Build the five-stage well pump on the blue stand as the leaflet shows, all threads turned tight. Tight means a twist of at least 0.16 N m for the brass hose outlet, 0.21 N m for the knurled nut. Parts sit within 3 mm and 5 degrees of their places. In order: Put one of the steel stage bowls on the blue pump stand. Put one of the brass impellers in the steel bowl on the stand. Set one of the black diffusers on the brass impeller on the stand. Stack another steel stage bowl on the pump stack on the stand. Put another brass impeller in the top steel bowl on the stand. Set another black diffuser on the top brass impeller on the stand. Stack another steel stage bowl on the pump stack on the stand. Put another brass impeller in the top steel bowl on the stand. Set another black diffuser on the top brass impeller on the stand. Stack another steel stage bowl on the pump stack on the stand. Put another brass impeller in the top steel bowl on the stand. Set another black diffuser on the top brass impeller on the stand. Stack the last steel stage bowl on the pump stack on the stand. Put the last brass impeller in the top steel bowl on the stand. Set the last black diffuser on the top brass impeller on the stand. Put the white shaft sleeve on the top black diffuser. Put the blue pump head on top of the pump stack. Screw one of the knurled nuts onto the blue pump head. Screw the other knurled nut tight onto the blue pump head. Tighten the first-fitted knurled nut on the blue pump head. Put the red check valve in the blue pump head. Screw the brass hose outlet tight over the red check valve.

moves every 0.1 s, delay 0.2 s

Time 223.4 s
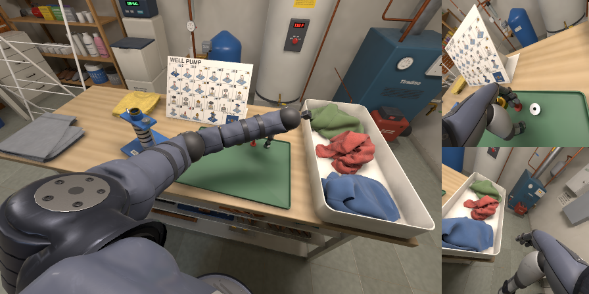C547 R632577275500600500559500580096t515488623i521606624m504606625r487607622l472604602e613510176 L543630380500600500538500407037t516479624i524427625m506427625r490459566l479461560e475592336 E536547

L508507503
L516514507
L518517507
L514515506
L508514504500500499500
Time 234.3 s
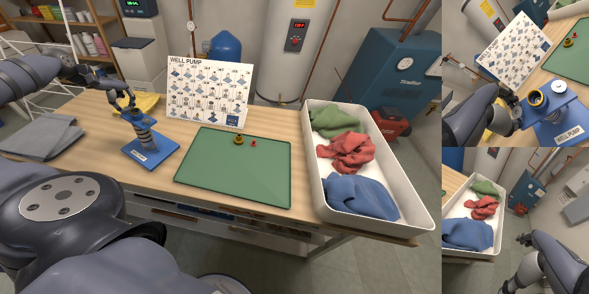C547 R632577275500600500559500580096t515488623i521606624m504606625r487607622l472604602e613510176 L410594389500600500443500418019t514471624i524436625m507436625r490457556l478458551e378541293 E536547

L501499511t500501500i500498500m500498500
L501500512t499500499i500496500m500496500
L503501512t499499499i500494500m500494500
L504501511t499498499i500494500m500493500r500501501l500501501
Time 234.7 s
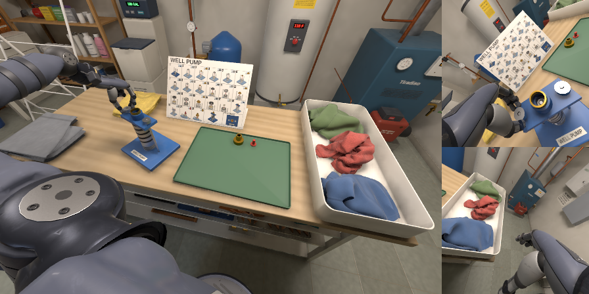C547 R632577275500600500559500580096t515488623i521606624m504606625r487607622l472604602e613510177 L410594392500600500443500418027t516478626i524436625m507436625r490457556l478458551e379542297 E536547

L504500508r500503503
L504500507t501491498r500502506l501502505
L505500507t502488498r500501504l501501504
L506500507t503486498r500500503
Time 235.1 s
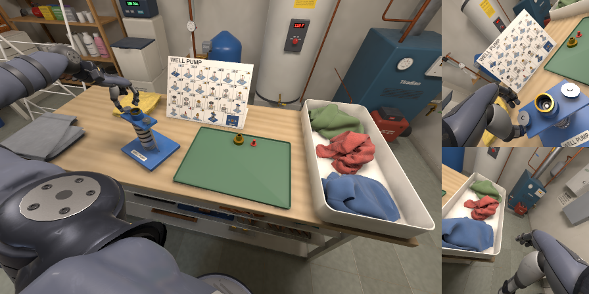C547 R632577275500600500559500580096t515488623i521606624m504606625r487607622l472604602e613510177 L410594395500600500443500418042t513486625i524430625m507429625r490460558l478459552e380542299 E536547

L507499506t505484498r500500502l500500502
L508499505500500500500t507484498r500500502
L509499503t509486499r500500502l500500502
L509499501t509491499r500500502
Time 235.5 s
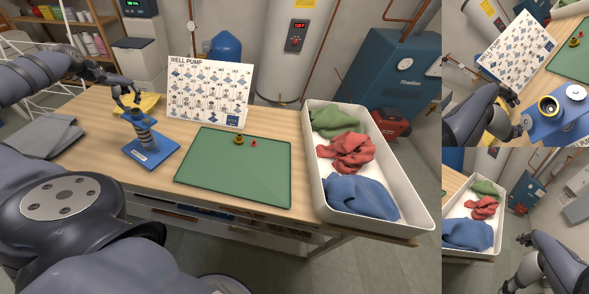C547 R632576275500600500559500580096t515488623i521606624m504606625r487607622l472604602e614510176 L412594397500600500443500418035t510479623i524429625m507429625r490460562l478460556e381543301 E536547

L508499499t509497500r500500502l500500502
L506500498t506502501r500500502
L504500498t499507502
L504500498t496508501l501500501
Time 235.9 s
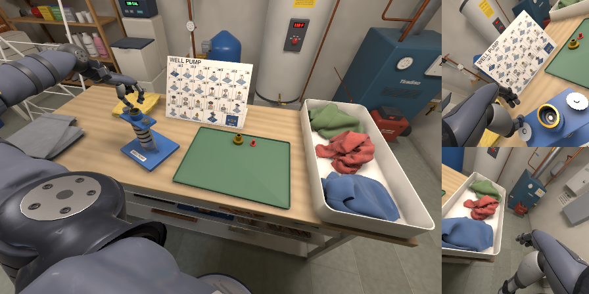C547 R632577275500600500559500580096t515488623i521606624m504606625r487607622l472604602e613510176 L414594398500600500443500418024t519468622i524429625m507429625r490460565l478461558e381544302 E536547

R500500501 L503500497t496509501
R500500500 L503500496t497509501
L502500495t498510502
L501500493t499510502
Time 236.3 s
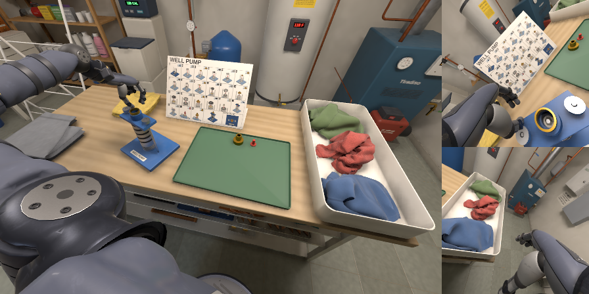C547 R632577275500600500559500580096t515488623i521606624m504606625r487607622l472604602e613510176 L416594397500600500443500418027t516471623i524429625m507429625r490460566l479461559e381543302 E536547

L500501493t499511501
L499501493t499511501
L497501493t499512501
L496501493
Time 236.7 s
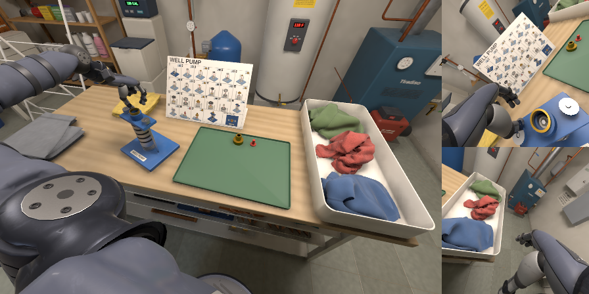C547 R632577275500600500559500580096t515488623i521606624m504606625r487607622l472604602e613510176 L417594395500600500443500418030t515474624i524429625m507429625r490460566l479461559e380543301 E536547

R499499499 L495501494t498511501
L494501495t496510501
L493501496t496507501
L493501497t496504500
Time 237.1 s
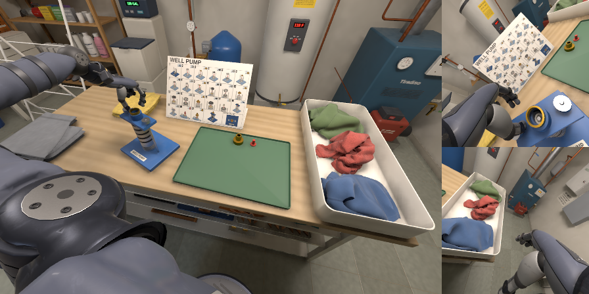C547 R632577275500600500559500580096t515488623i521606624m504606625r487607622l472604602e613510176 L417594393500600500443500418037t517481625i524429625m507429625r490460566l479461559e380542299 E536547

L493500498t496500500
L493500499t496498499
L493500500t495497499
L493500500t495497499
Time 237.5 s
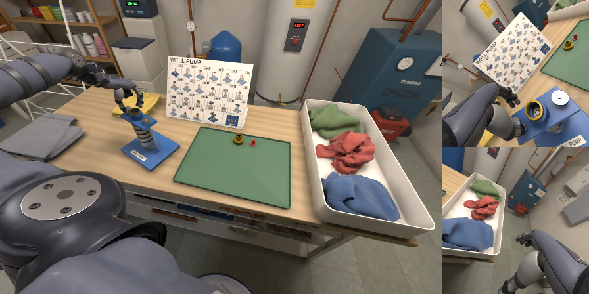C547 R632577275500600500559500580096t515488623i521606624m504606625r487607622l472604602e613510176 L415594391500600500443500418040t516484625i524429625m507429625r490460566l479461559e379541297 E536547

L493500502t495496499
L494500503t495495499
L495500505t495494499
L495500506t495492499
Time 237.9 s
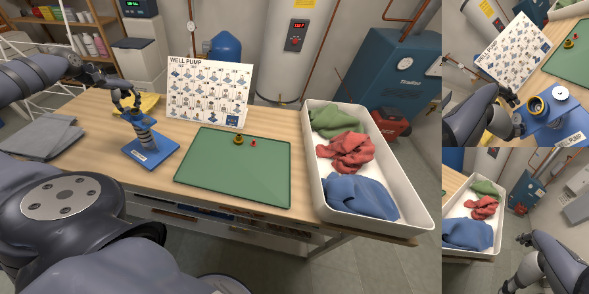C547 R632577275500600500559500580096t515488623i521606624m504606625r487607622l472604602e613510176 L413595391500600500443500418039t516483625i524429625m507429625r490460566l479461559e379541296 E536547

L496500507
L498500507t496490499
L500499508t498489499
L501499508t501488499
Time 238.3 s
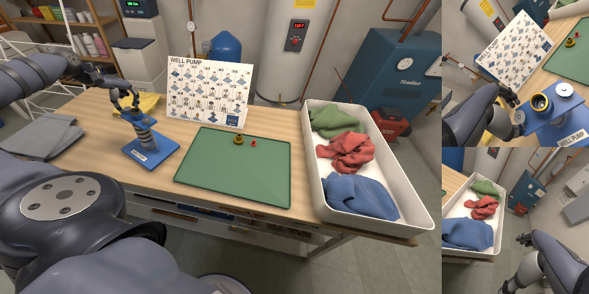C547 R632577275500600500559500580096t515488623i521606624m504606625r487607622l472604602e613510177 L411595393500600500443500418039t512483625i524429625m507429625r490460566l479461559e379542298 E536547

L502499507t503488499
L504499506t505489499
L506499506t506490499
L507500506t507490499
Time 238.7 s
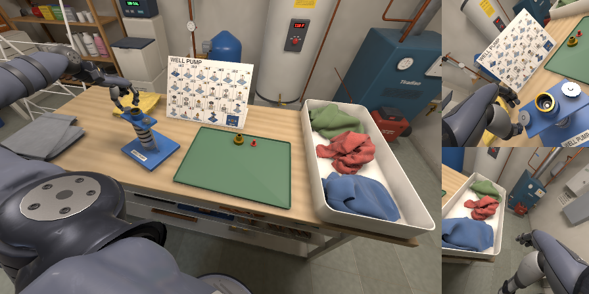C547 R632576275500600500559500580096t515488623i521606624m504606625r487607622l472604602e613510176 L410595395500600500443500418034t509479624i524429625m507429625r490460566l479461559e380542299 E536547

L507500505t508491499
L508499503t509493499
L509499501t510496499
L508500500t510500500
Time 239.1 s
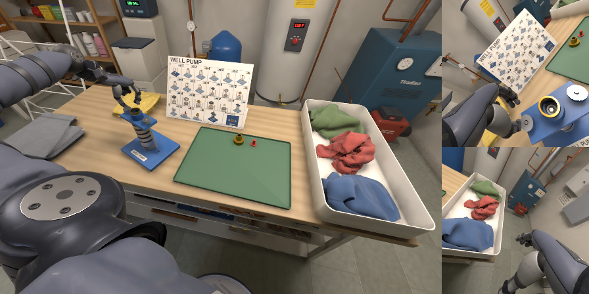C547 R632576275500600500559500580096t515488623i521606624m504606625r487607622l472604602e614510176 L411595397500600500443500418029t510473624i524429625m507429625r490460566l479461559e381543301 E536547

L507500499t509504501
L506500499t506507501
L506501498t504508502
L505501497t502509502
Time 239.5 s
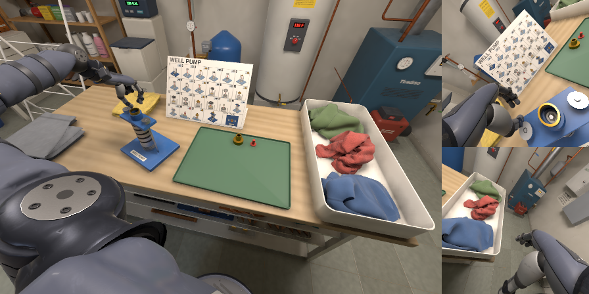C547 R632577275500600500559500580096t515488623i521606624m504606625r487607622l472604602e613510176 L414594398500600500443500418024t518468623i524429625m507429625r490460566l479461559e381543302 E536547

L504501496t501509502
L503501495t500509501
L502501494t499509501
L501501494t498509501
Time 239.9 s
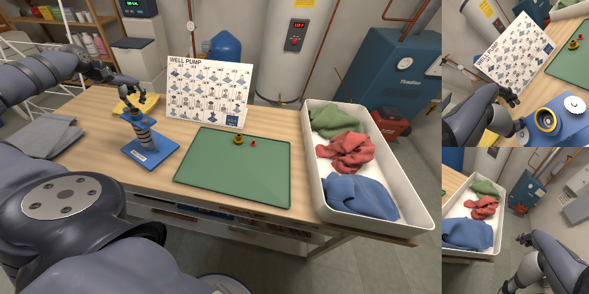C547 R632577275500600500559500580096t515488623i521606624m504606625r487607622l472604602e613510176 L416594397500600500443500418029t519473624i524429625m507429625r490460566l479461559e381543302 E536547

L500501494t497509501
L499501494t496509501
L498501493t496509501
L497501493t496509500
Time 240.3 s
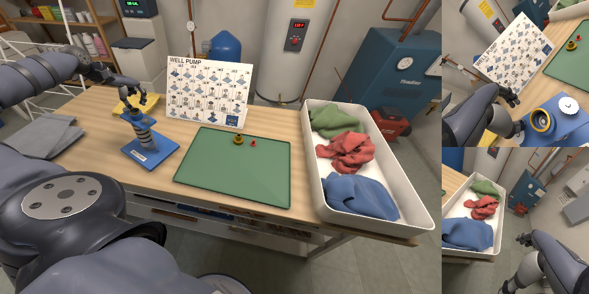C547 R632577275500600500559500580096t515488623i521606624m504606625r487607622l472604602e613510176 L417594395500600500443500418032t519476624i524429625m507429625r490460566l479461559e380542301 E536547

L495501494t495508500
L494500495
L494500496t494504500
L494500497t495502500
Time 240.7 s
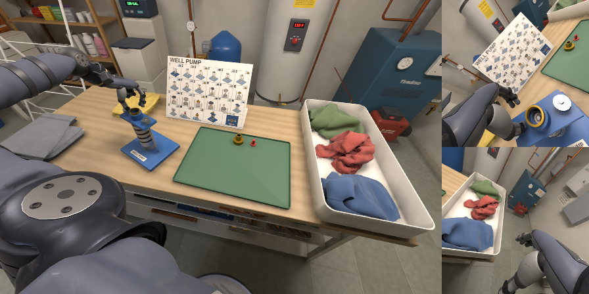C547 R632577275500600500559500580096t515488623i521606624m504606625r487607622l472604602e613510176 L417595393500600500443500418036t518480625i524429625m507429625r490460566l479461559e379541299 E536547

L494500498t495500500
L493500499t495499500
L492500500t495498500
L492500501t495498500
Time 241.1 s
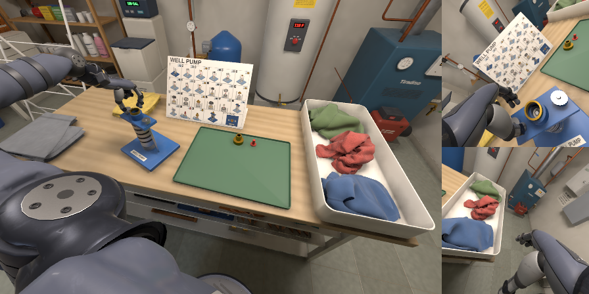C547 R632577275500600500559500580096t515488623i521606624m504606625r487607622l472604602e613510176 L415595391500600500443500418038t516482625i524429625m507429625r490460566l479461559e379541297 E536547

L493501503t495497499
L494501504t495496499
L496500503t495494499
Lt495493499
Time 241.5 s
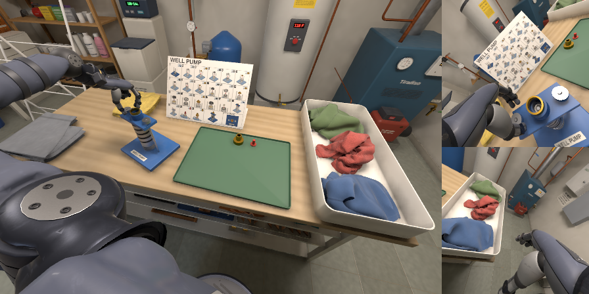C547 R632577275500600500559500580096t515488623i521606624m504606625r487607622l472604602e613510177 L413595391500600500443500418039t515483625i524429625m507429625r490460566l479461559e379541297 E536547

Lt496491499
Lt496491499
Lt497490498
L499500503t497489498
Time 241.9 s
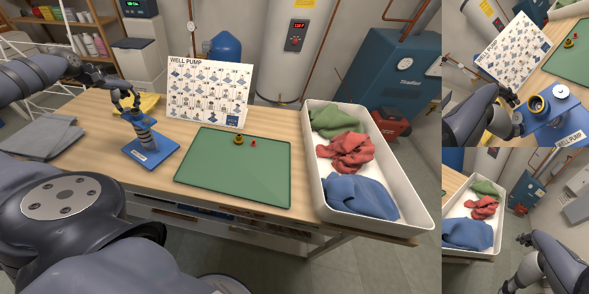C547 R632577275500600500559500580096t515488623i521606624m504606625r487607622l472604602e613510177 L412595391500600500443500418038t514482625i524429625m507429625r490460566l479461559e379541297 E536547

L498500505t497489498
L497500507t497488498
L498500508
L499500509t497487498
L501500509t499486497
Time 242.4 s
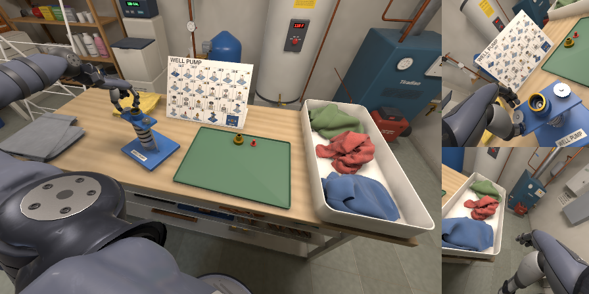C547 R632577275500600500559500580096t515488623i521606624m504606625r487607622l472604602e613510177 L411595392500600499443500418037t514481625i524429625m507429625r490460566l479461559e379541297 E536547

L502500509
L504499508t504487498
L506499507t506489498
L507499506t507491499
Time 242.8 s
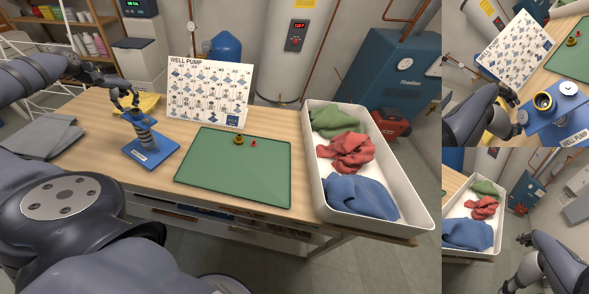C547 R632576275500600500559500580096t515488623i521606624m504606625r487607622l472604602e614510176 L410595394500600500443500418033t509477624i524429625m507429625r490460566l479461559e380542299 E536547

L507499505t508493499
L507499503t509496500
L507500502t509500501
L507500501t508504502
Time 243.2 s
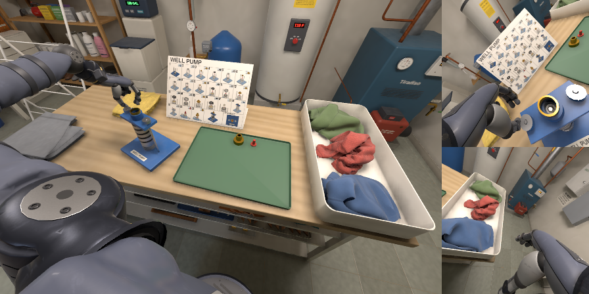C547 R632577275500600500559500580096t515488623i521606624m504606625r487607622l472604602e613510176 L411595397500600500443500418025t510469622i524429625m507429625r490460566l479461559e381543301 E536547

L507500500t507506502
L507501499t505508502
L507501497t504509501
L506501496t503510501
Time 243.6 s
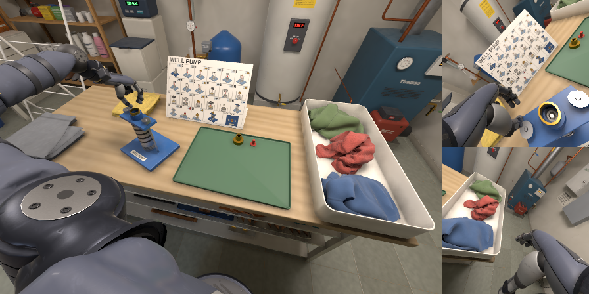C547 R632577275500600500559500580096t515488623i521606624m504606625r487607622l472604602e613510176 L414595398500600500443500418024t517468623i524429625m507429625r490460566l479461559e381543302 E536547

L504501496t502510501
L503501495t500510501
L502500494t499510501
L501501493t498509501
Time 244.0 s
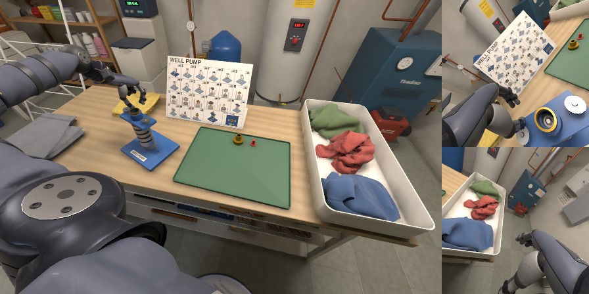C547 R632577275500600500559500580096t515488623i521606624m504606625r487607622l472604602e613510176 L416595397500600500443500418028t519473624i524429625m507429625r490460566l479461559e381543302 E536547

L500501493t497509501
L498501493
L497501494t496508501
L496500494t496507501
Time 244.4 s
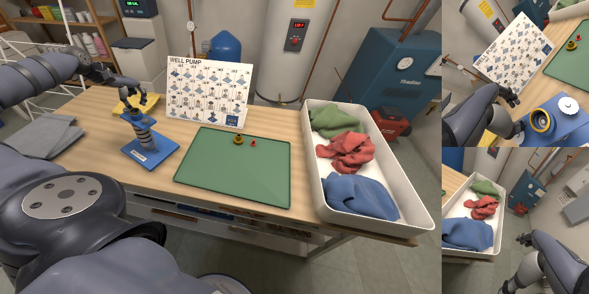C547 R632577275500600500559500580096t515488623i521606624m504606625r487607622l472604602e613510176 L417595395500600500443500418033t519477624i524429625m507429625r490460566l479461559e380542300 E536547

L495500495t495506501
L494500496t494505500
L494501496t494503500
L493501497t495501500
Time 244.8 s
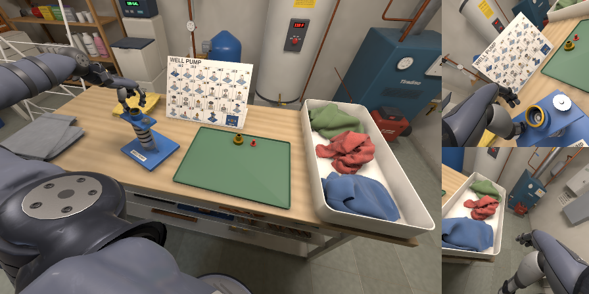C547 R632577275500600500559500580096t515488623i521606624m504606625r487607622l472604602e613510176 L417595393500600500443500418037t518481625i524429625m507429625r490460566l479461559e380541298 E536547

L493500498t495500500
L492500500t495499499
L492500501t495498499
L492500503t495497499
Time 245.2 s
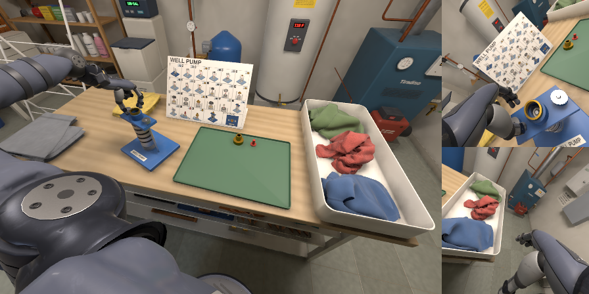C547 R632577275500600500559500580096t515488623i521606624m504606625r487607622l472604602e613510176 L415595391500600500443500418038t516482625i524429625m507429625r490460566l479461559e379541297 E536547

L493500504t495496499
L494500505t495494499
L495500506t495493499
L497500507t495491499
